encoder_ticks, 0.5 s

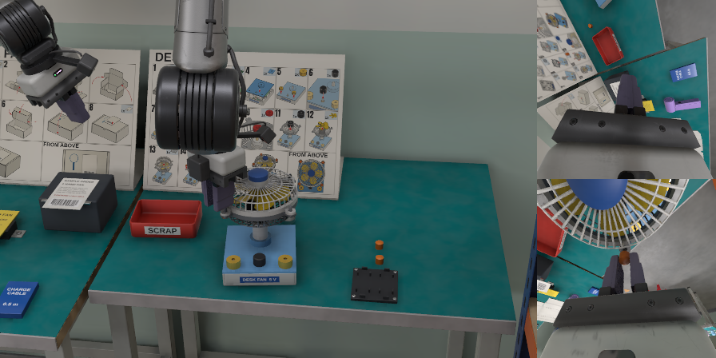R joints -27 27 -49 109 -4 -72 47, 73 -135 166, 0 0 -100, 14 -99 0, 14. L joints -28 27 -93 119 -51 -86 13, -90 32 313, 36 -12 -92, -92 -21 -33, 0. Torso joints 731. Base. Camera -536 -1153 873, 50 71 -49, 81 -59 -3
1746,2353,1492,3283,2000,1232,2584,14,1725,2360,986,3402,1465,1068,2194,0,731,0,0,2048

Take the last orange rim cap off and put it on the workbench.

1748,2385,1495,3350,2020,1186,2558,0,1725,2359,987,3402,1465,1068,2194,0,731,0,0,2048
